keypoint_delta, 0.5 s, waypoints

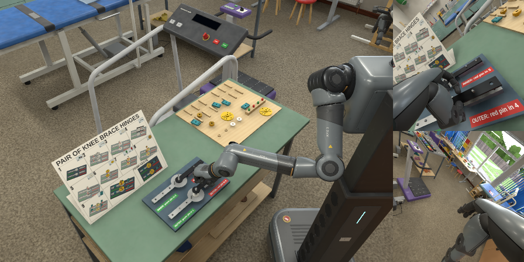R 821 667 1303, 1 100 0, 34 0 94, 96, tips 17 -13 122, 29 106 123, 6 107 125, -18 107 121. L 37 1077 794, 1 100 -2, 83 -2 -55, 7, tips 17 -29 108, 25 -61 109, 6 -44 65, -14 -43 57. Base. Camera 1142, 0 70 72, 100 0 0

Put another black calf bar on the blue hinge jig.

R500500500 L500509500494501504506500496t504480490i499518488m500500500r500500500
